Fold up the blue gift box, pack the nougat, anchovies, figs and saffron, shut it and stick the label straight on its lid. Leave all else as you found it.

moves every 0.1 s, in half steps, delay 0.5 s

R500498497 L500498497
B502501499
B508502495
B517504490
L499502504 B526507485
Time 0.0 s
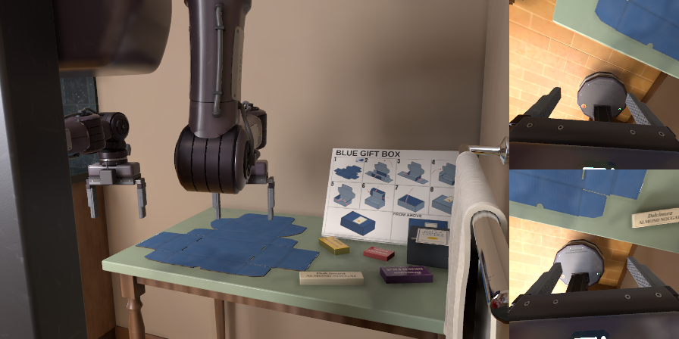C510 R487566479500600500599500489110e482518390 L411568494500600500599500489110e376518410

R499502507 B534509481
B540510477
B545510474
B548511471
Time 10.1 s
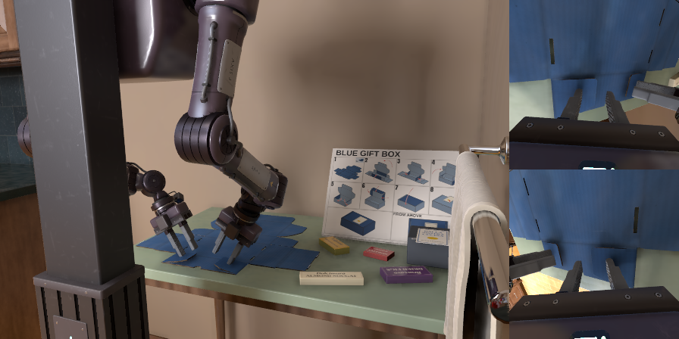C510 R470604517454587521579550465040e474515435 L446604527546587480579450465039e383516475

R558474520491500483500 L477474556506500517500
R581488540491500483500 L475490587506500517500
R593492551491500483500 L475492604507500518500
R596502565494500486500 L485500616506500514500
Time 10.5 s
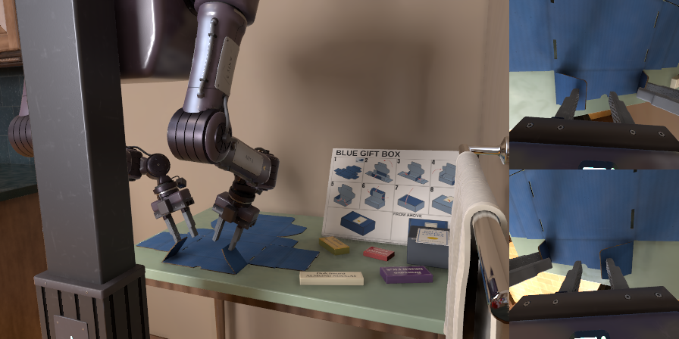C510 R471592516467593515585536462040e472513429 L444592528533593486585464462050e379514469

R591510579497500492500 L498510620504500507500
R586516586497500494500 L506516620504500504500
R581522589497500494500 L511522619503500506500
R574530585500500494500 L513530613503500506500
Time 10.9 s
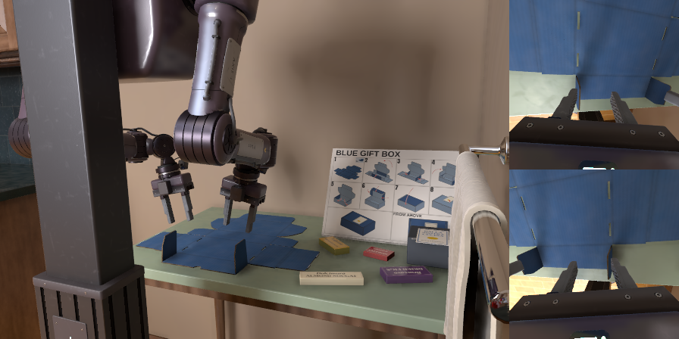C510 R483584520482598508590519460056e475515433 L439584539518598492590481460056e380515474

R566540575500500494500 L515540600
R542552546 L507552562
R517556517 L500556523503500500500
R501536499 L497536500
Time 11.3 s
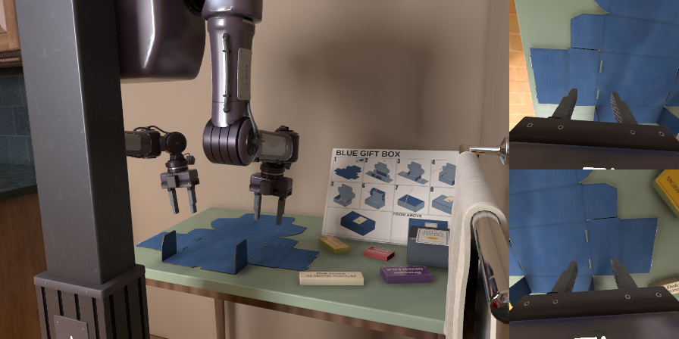C510 R504586537489599504591511460056e485518452 L438586566510599495591489460056e387518495

R497510494
hold
hold
R496526501 L507528498
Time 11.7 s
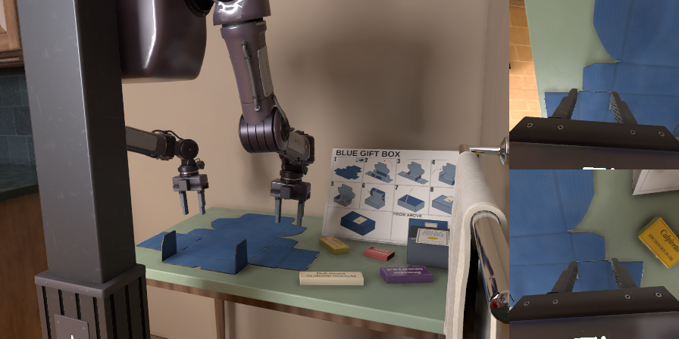C510 R518595554493600502591508459056e500515470 L441595587507600496591491460056e391514518

R494548503 L511550497
R496542501 L506544497
R496524501 L503524497
R492510500 L503508494
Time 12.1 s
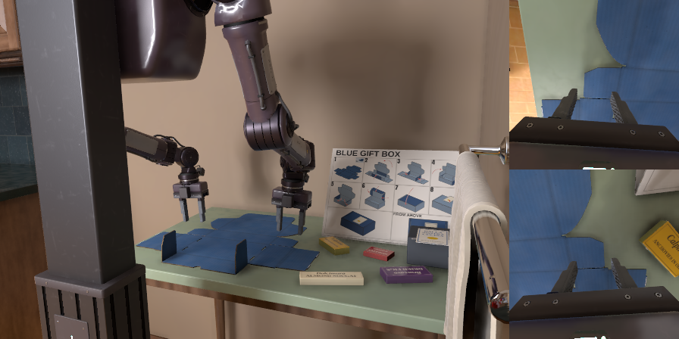C510 R518600554493600503591508459056e502514471 L440600588507600497591492460056e390514520

R489500500 L506502491
R486500500 L508502491
R487496502 L511498491
R489478503 L513480490
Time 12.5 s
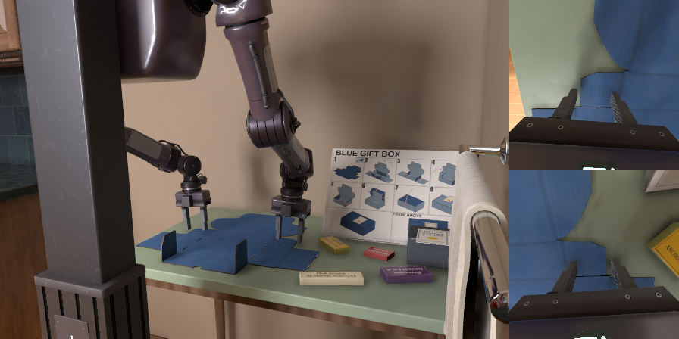C510 R518608554493600503591508459056e504513475 L442608588507600496591492460056e393512524

R486456506503498503500 L515456490
R475444509504498507500 L524444487497500492500
R465444511506500514500 L532442481494500486500
R454450516510500521500 L542448477491502480500
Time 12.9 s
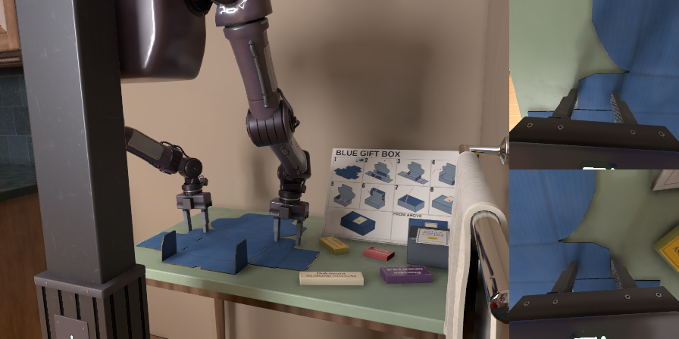C510 R516609555493600503591507459057e503512476 L443609587507600497591493459056e393512525

R448458519512498525486 L549458475488502475487e531500485
R441470524513498529500 L556472471487500471500e535498489
R437484525513498532483 L560486469485500469484
R438508524512500531500 L559510471485500469500
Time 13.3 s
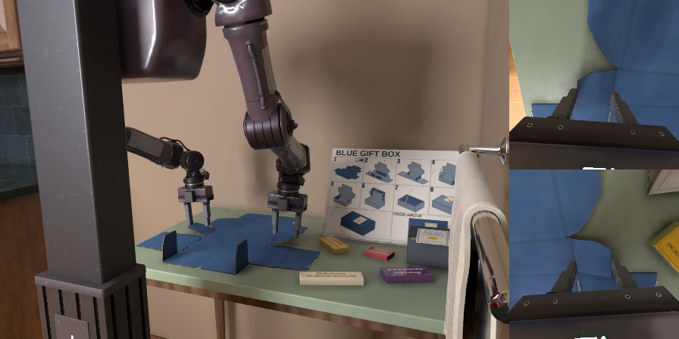C510 R515603555493600503591508460058e501514473 L444603587507600497591493460057e392513521

R445532522512500528500 L553534474485500472500
R459552516510500524500 L539552479488500478500
R472556512509500520500 L528554488493500482500
R482548505 L514546491497500489500
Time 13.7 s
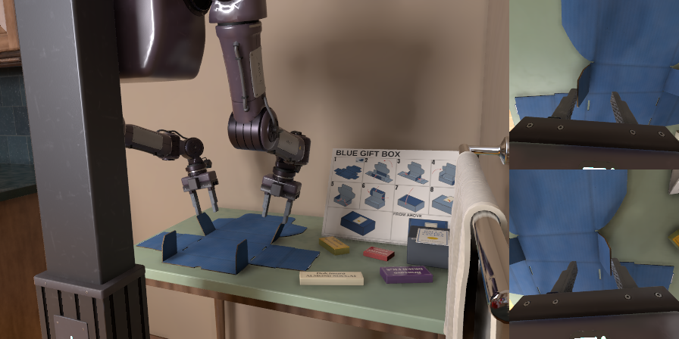C510 R507591559479597510589523461057e493514474 L453591583520598491589478461057e398514516

R490542496 L504542490500500494500
R497524494 L498526493
hold
R500506497
